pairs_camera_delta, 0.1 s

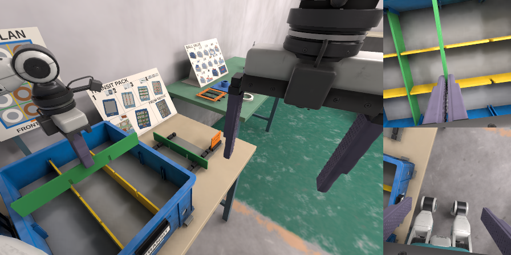R 127 57 270, 0 81 58, 89 27 -38, 128. L -284 92 466, 0 81 58, 79 36 -50, 4. Base. Camera 1292, 0 -81 -58

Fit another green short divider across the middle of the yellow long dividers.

L: position x=+0 y=+19 z=+12 rotation rx=-0.1 ry=+0.0 rz=+0.0 grip=-4
